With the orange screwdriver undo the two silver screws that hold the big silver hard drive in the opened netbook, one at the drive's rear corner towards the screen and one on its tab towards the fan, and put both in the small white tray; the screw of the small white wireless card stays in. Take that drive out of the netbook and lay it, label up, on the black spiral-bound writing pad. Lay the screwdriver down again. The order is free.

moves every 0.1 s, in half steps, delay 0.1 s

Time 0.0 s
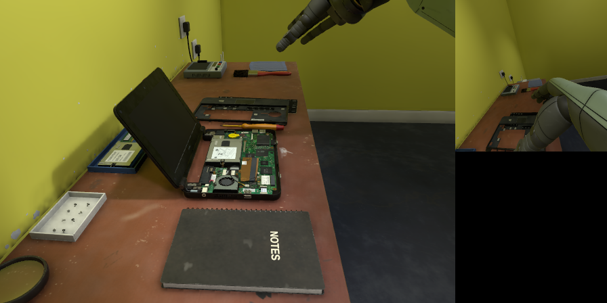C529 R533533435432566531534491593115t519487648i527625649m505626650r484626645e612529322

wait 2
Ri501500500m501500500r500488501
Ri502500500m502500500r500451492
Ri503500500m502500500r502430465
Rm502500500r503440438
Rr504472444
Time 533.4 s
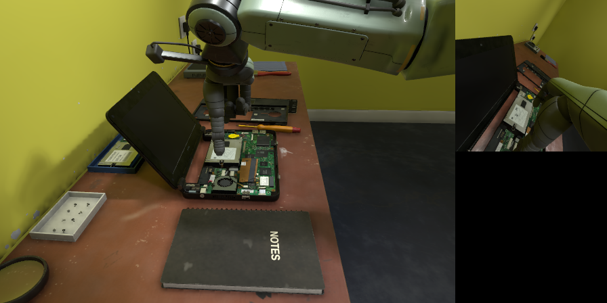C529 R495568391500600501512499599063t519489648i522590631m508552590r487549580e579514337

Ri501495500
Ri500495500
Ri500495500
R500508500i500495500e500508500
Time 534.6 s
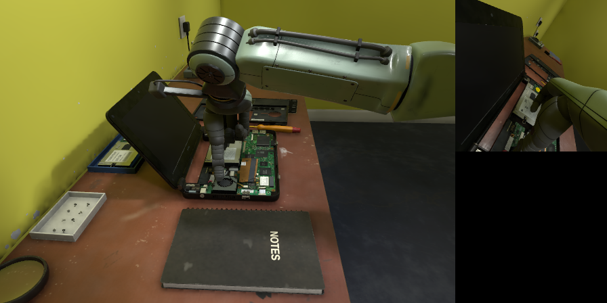C529 R495582391500600500512500599054t519489648i524573631m508552590r487549580e579527337

Ri501495500
Ri500495500
Ri500495500
Rt500505501i500499499
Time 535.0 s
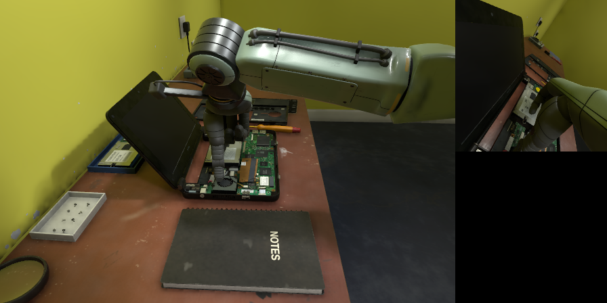C529 R495582391500600500512500599051t519489648i525567631m508552590r487549580e579527337

Rt500509502i501497498m500500498r500500498
Rt500503500i500498500m501500500r500499500
Rt500503500m500500501r500500501
Rm500500501r500500501
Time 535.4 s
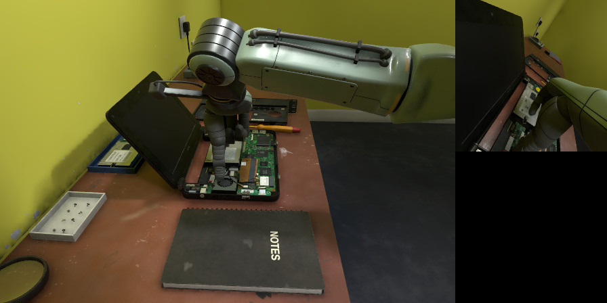C529 R495582391500600500512500599044t519495649i525563630m508552589r487548579e579527337

Rt500503500
Rt500503500
hold
Rt500503500
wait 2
Rt500502500
Rt500502500
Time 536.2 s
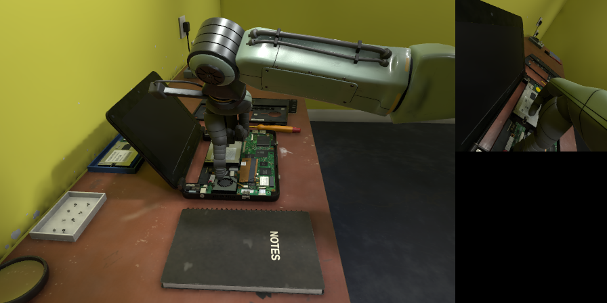C529 R495582391500600500512500599040t519499649i525563631m508552590r487548580e579527337

Rt500502500
Rt500502500
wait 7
Rt500499501i500498499
Rt500504501i501496498m500500497r500500497
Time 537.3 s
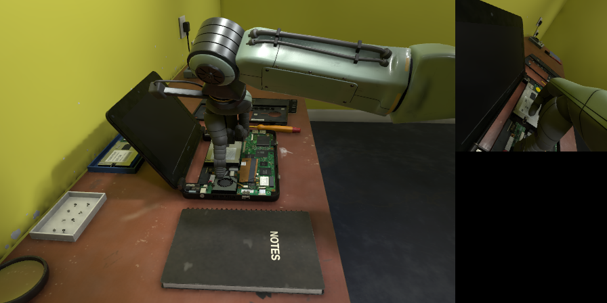C529 R495582391500600500512500599038t519500649i525563631m508552590r487548580e579527337

Rt500508501i501494497m500499496r500500496
Rm500500496
Rt500507500m500500496r500500496
Rt500506500i500498499m500500496
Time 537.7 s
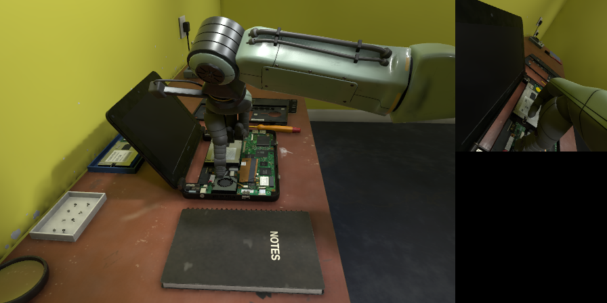C529 R495582391500600500512500599031t519504649i526557628m508552585r487548576e579527337

Rm500500496r500500497
Ri500501500m500500496r500501497
Rt501506500i500501500m500500496r500501497
Rm500500496r500501497
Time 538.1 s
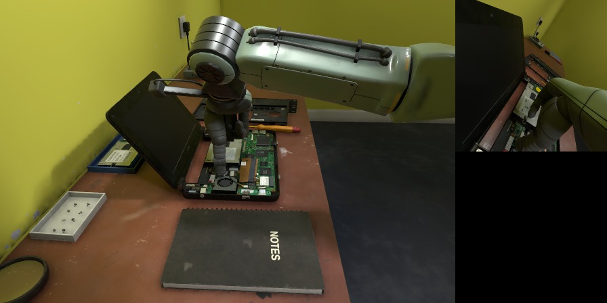C529 R495582391500600500512500599029t519506649i526557628m508552580r487549572e579527337

Rm500501497r500501497
hold
Rt500504501m500502499r500501498
R501498502t501513501i501496498m500501500r500501500
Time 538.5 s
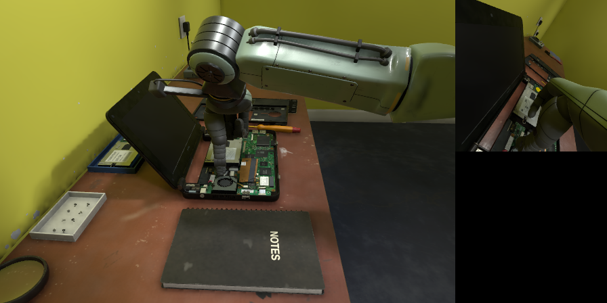C529 R495582391500600500512500599028t519508649i526557628m508553577r486550569e579527337

R501490502t501521499i501493495r500501500
R500484500r500501500
R499484498t500509499i499502499m500500499r500501499
R500488500t499477500i496524507m500499513r500497511
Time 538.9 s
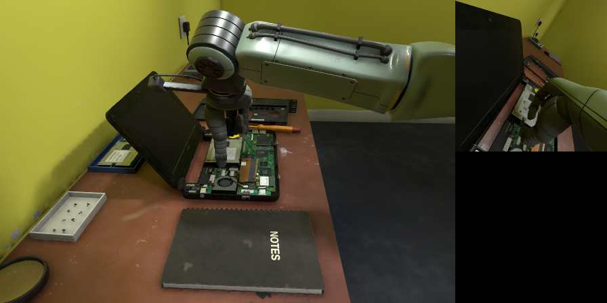C529 R495579391500600500512500599006t520527649i527551623m508554577r486552568e579527337

Rt499479500
Rt499487500i497517505r500498510
Rt500501497
Rt500505495
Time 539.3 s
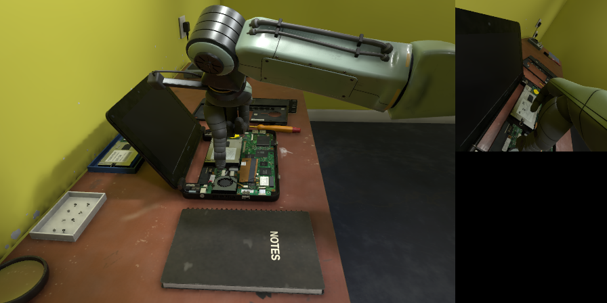C529 R495578391500600500512500599035t519509649i524574631m508553589r487548579e579527337

Rt500504494
Rt501505490
Rt502508487
Rt502510487
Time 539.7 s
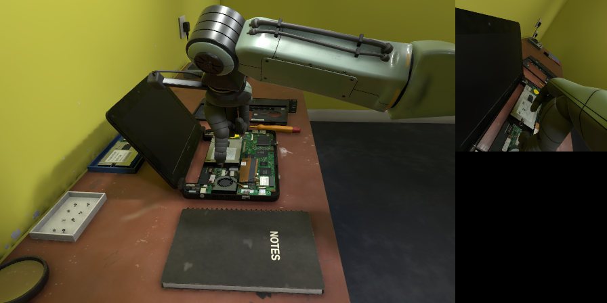C529 R495578391500600500512500599028t520516640i524575631m508553589r487549580e579527337

Rt501510491
Rt501510496
Rt500508499
Rt500509500
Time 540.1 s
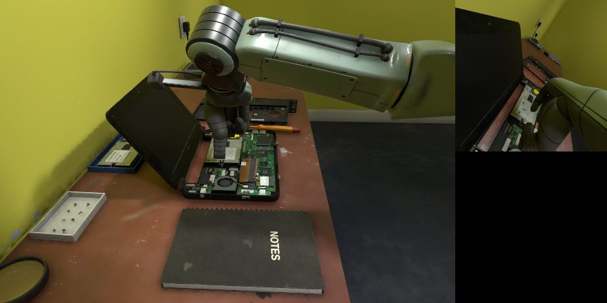C529 R495578391500600500512500599015t522529629i524575631m508553589r487549580e579527337

Rt500504500
Rt500504500
Rt500503500
Rt501502498i501496498m500500499r500500499
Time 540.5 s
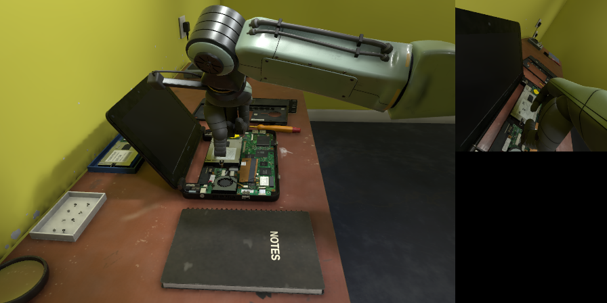C529 R495578391500600500512500599009t522536629i524575631m508553589r487549580e579527337

Rt500499500i500500499m499500500r500499500
Rt500499500
Rt500501501i500502501m500500501r500500501
Ri500501501
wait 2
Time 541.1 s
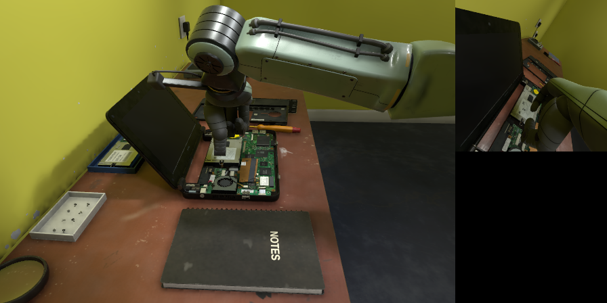C529 R495578391500600500512500599007t522538629i524575630m508553590r487548580e579527337

Rt500502500i500498500
Rt500504500i500495500
hold
Rt500504500i501495500
Ri501495500
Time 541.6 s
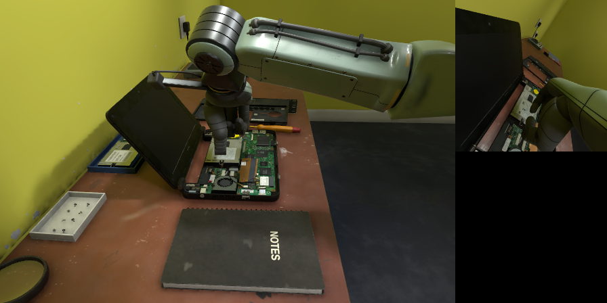C529 R495578391500600500512500599001t523542629i524570631m508553590r487548580e579527337

Rt500503500i501495500
Rt499503500i500495500
Rt500504500i500496500
Rt500504500
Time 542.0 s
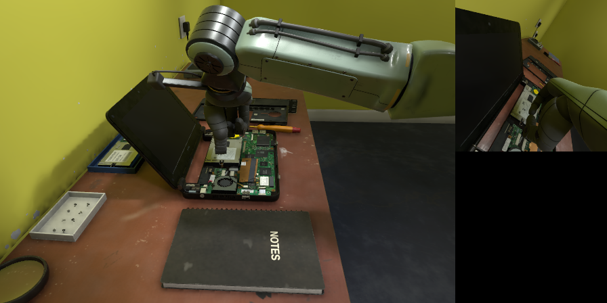C529 R495578391500600500512500599000t522545629i525564631m508553590r487548580e579527337

Rt500505500
Rt500501499i500498499m500500499r500500499
Rt500502498i500497498m500500497r500500497
Ri501496498m500499496r500500496
Ri500497499m500500497
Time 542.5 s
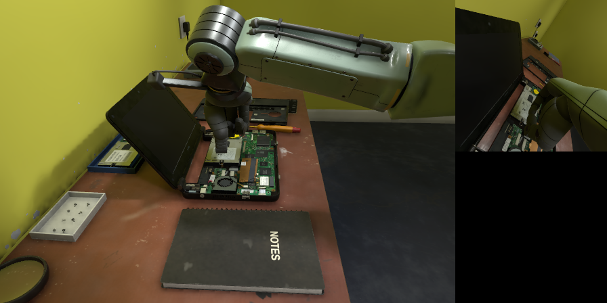C529 R495578391500600500512500599000t522547629i525563631m508553589r487548579e579527337

R500504500t500499499i500502499m500499500r500500499
R500510500t500495500i499508500m500500502r500500502
R499514498t500492501i498510500m500500503r500500503
R499514498t500493501i499508501r500500503
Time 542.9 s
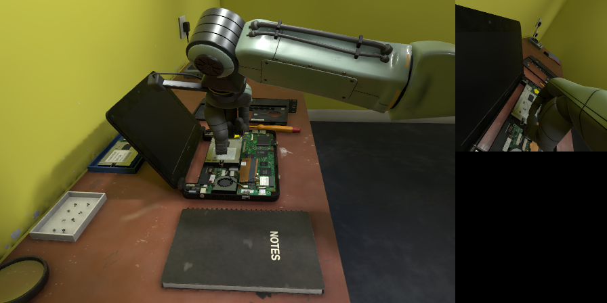C529 R495580391500600500512500599000t522546628i525565630m508552587r487548577e579527337

R500516500t500496500
R500516500m500500501
R500514500
R500510500
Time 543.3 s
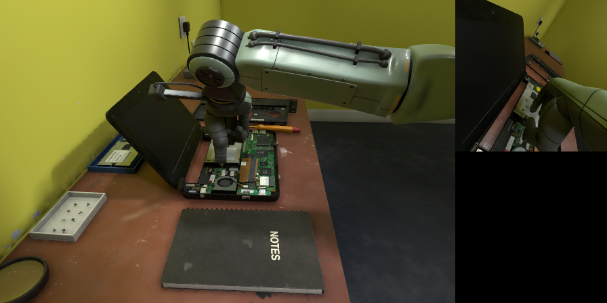C529 R495583391500600500512500599004t522539629i524573631m508552589r487548580e579527337

R500506500
R500504500
hold
hold
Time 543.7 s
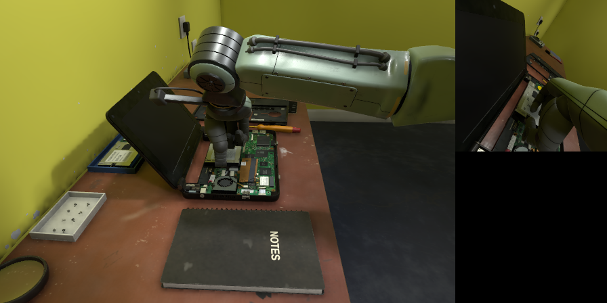C529 R495585391500600500512500599005t522539629i524573631m508552590r487548580e579527337

R500502500
R500506500
R500506500
R502504499
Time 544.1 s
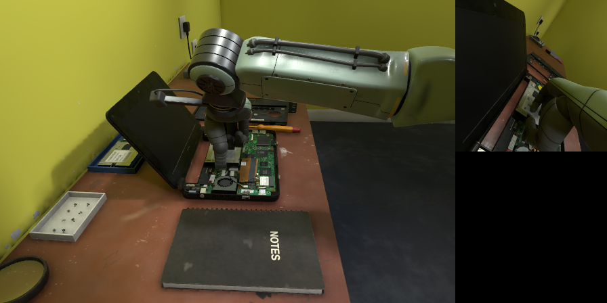C529 R495586391500600500512500599005t522539629i524573631m508552590r487548580e579527337

hold
hold
hold
Rt500504500i500496500
Rt500506500i500495500
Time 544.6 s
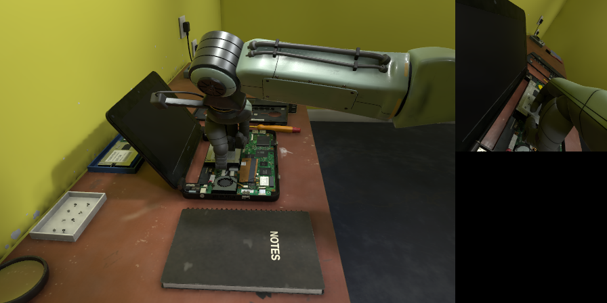C529 R495586391500600500512500599005t522539629i524573631m508552590r487548580e579527337

Ri500495500
Rt501504500i501494500
Ri501494500
Rt500503500
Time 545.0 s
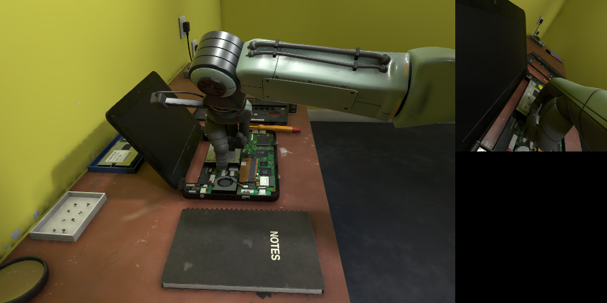C529 R495586391500600500512500599000t522545629i524567631m508552590r487548580e579527337

Rt500503500
Rt500504500i500499499
R499500498t500500499i500497498
Rt501502498i501495497m500500497r500500497
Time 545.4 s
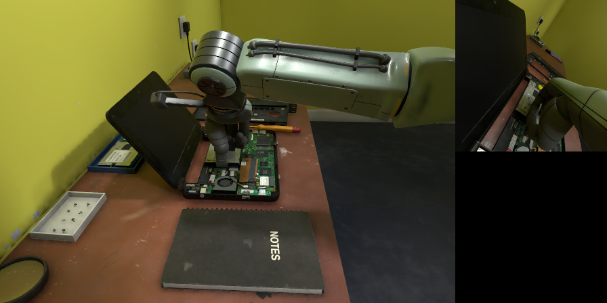C529 R495586391500600500512500599000t522548629i525564631m508552590r487548580e579527337

Rt500501498m500499496r500500496
R500498500t500503498
R499496498m500500496r500500497
R499492498m500500496r500500497
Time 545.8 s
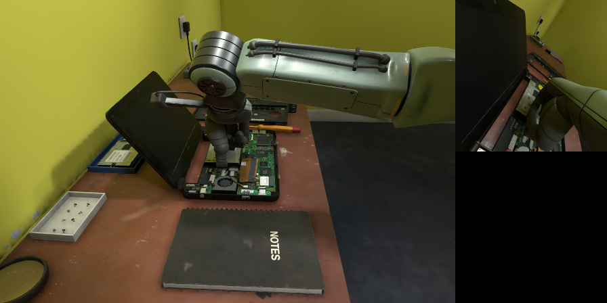C529 R495586391500600500512500599000t522547628i525563630m508552586r487548576e579527337

R499488498m500500496r500500497
R500484500m500500496r500501497
R500484500r500501497
R501484502m500501497
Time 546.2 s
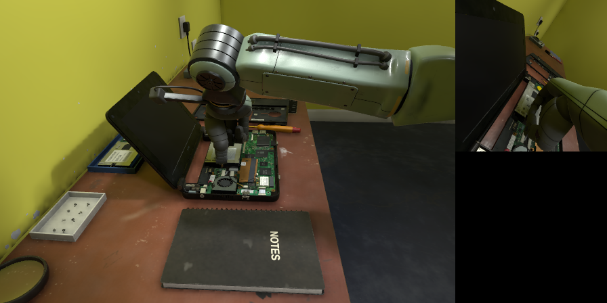C529 R495584391500600500512500599000t522547628i526562630m508552581r487549573e579527337

R500486500r500501498
R500490500
hold
hold
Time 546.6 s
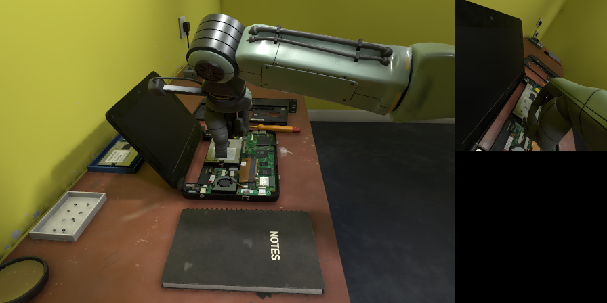C529 R495581391500600500512500599000t522547628i526562630m508553578r487550570e579527337

hold
R503496495501500502500
R503492487501500504500
R506484476502500506500
R509476464500500508500
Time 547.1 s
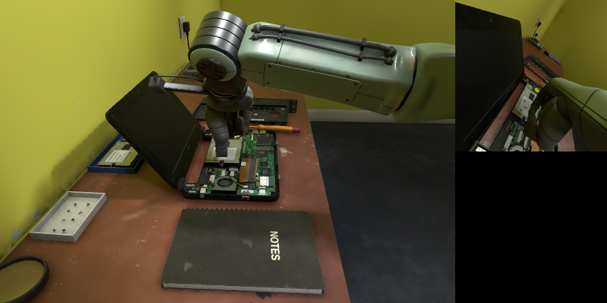C529 R495580389499600501512500599000t522547628i526562630m508553578r487550570e580528336

R506474451501498510500
R499476440503496512500
R489482426503492512500
R480488416501490512500
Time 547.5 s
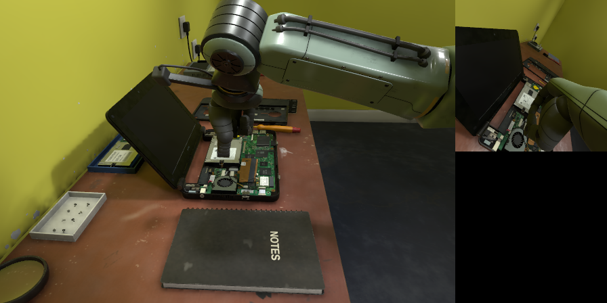C529 R496574379491600502510499599000t522547628i526562630m508553578r487550570e586529333

R474492410504488514500
R470496407504486515500
R467496405504484515500
R464496408502484514500
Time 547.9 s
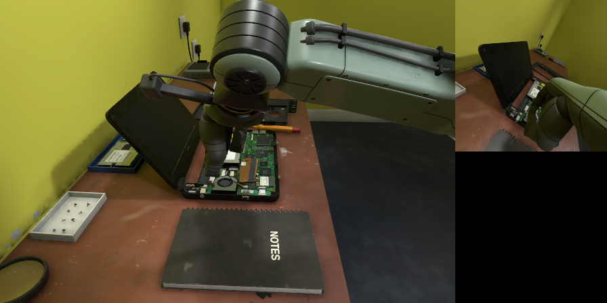C529 R490572360480598504502496600000t522547628i526562630m508553578r487550570e590530329

R455498423501486512500
R444500442503486510500
R427502467502488506500
R415504489501490504500
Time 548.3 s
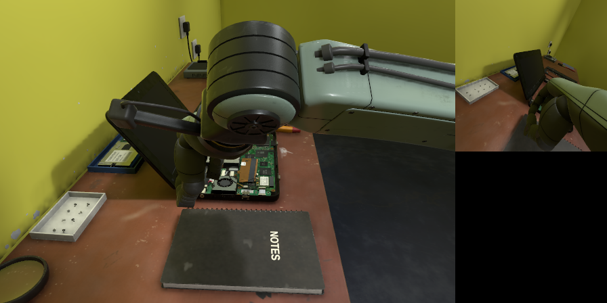C529 R480571343471596505491492599000t522547628i526562630m508553578r487550570e587529326

R404504504502490501500
R400504514502490499500
R401506517502492501500
R406508518502492501500
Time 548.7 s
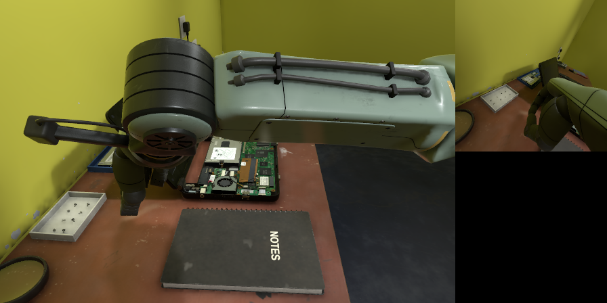C529 R459573342470595504484491598000t522547628i526562630m508553578r487550570e571525324

R417510524
R430516526500496500500
R446522531
R459526533500498500500
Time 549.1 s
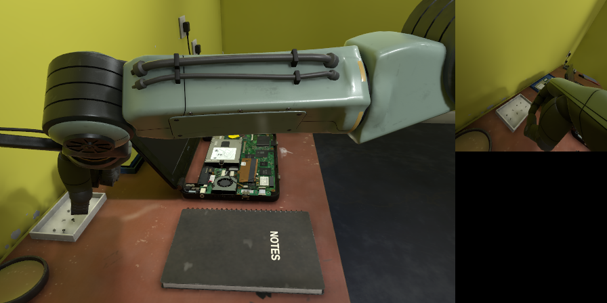C529 R441575346470595504480489597000t522547628i526562630m508553578r487550570e554516324

R469528531
R475528529500500500500
R481526522
R488524516
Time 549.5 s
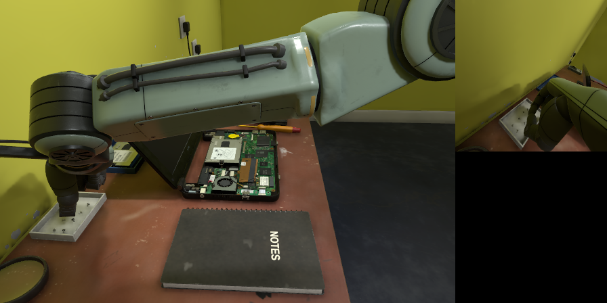C529 R433582352471596504478490597000t522547628i526562630m508553578r487550570e544510326

R494522510
R500520506
R501516504
R501516502
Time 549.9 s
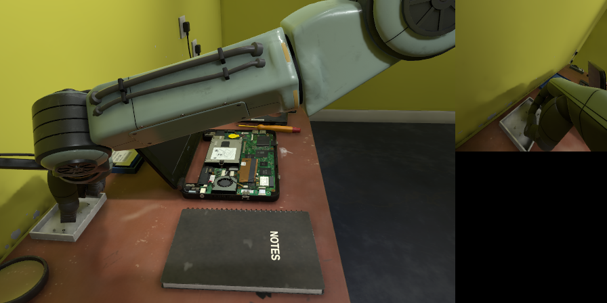C529 R431587355471596504479489597000t522547628i526562630m508553578r487550570e539506327

R501512502
R501506502
hold
hold
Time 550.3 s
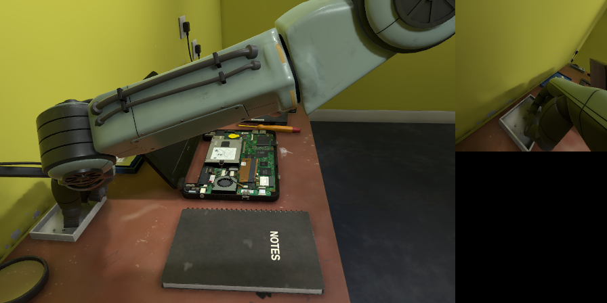C529 R431589355471596504479489597000t522547628i526562630m508553578r487550570e538505327

Rt501502499i500498499
Rt500501500i500499500
Rt500499500i500501500
hold
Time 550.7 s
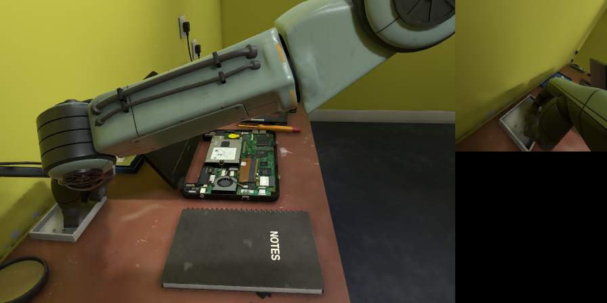C529 R431589355471595504479489597000t522547629i525562630m508553578r487550570e538505327

Rt500498500i500502500
Rt500496500i499505500m500500504r500499504
Rt500493500i499509500m500500507r500499506
Rt500493500m500500507r500499507
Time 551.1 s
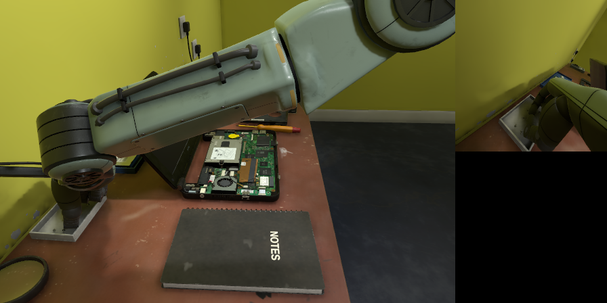C529 R431589355471595504479489597000t522544629i525566630m508553580r487550572e538505327

Rt500496500i499505500m500500506r500499506
Rt500499500i499502500m499500504
Rm499500503
R499496498r500500501
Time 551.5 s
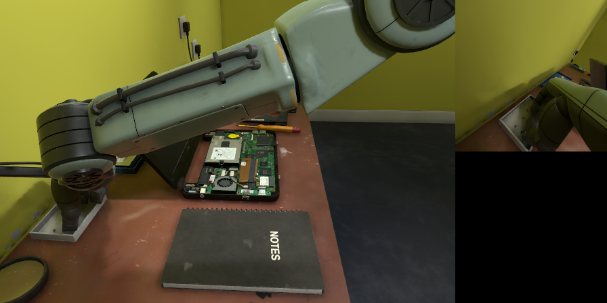C529 R431589355471595504479489597005t522539628i524573631m508552588r487548579e538505327

R499492498m500500501
R501486498
R501484498
R501490498
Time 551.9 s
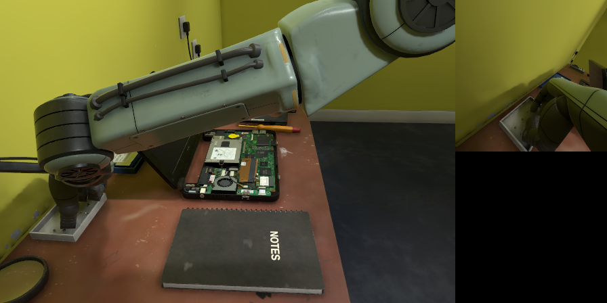C529 R431587355470595504479489597005t522539628i524573631m508552589r487548579e539506327

hold
hold
hold
hold
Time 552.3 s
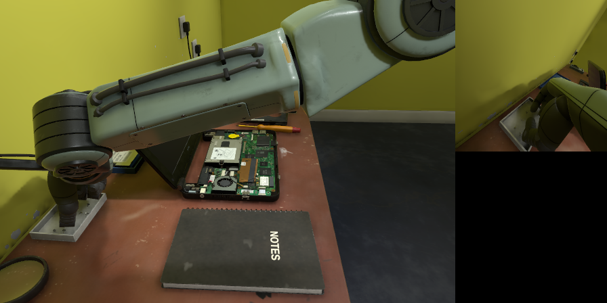C529 R431586355471595504479489597005t522539628i524573631m508552589r487548579e540506327

hold
hold
hold
R501492498
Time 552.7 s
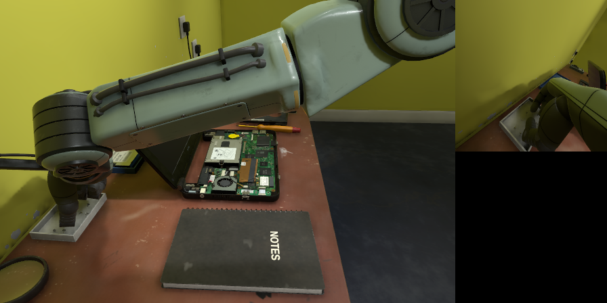C529 R431586355471595504479489597005t522539628i524573631m508552589r487548579e540506327

R505484495
R515472486
R527464476
R542462470
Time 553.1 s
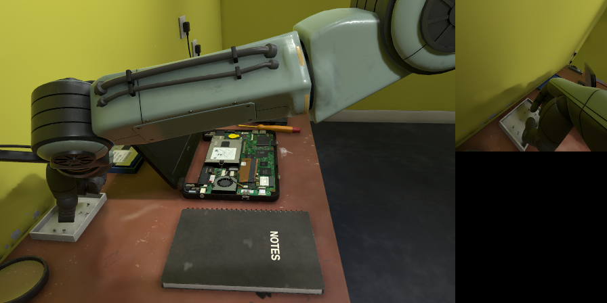C529 R434582352470595504479489597005t522539628i524573631m508552589r487548579e543509326

R552464468501502502500
R566470466499504502500
R581476471498506501500
R595484477498508501500
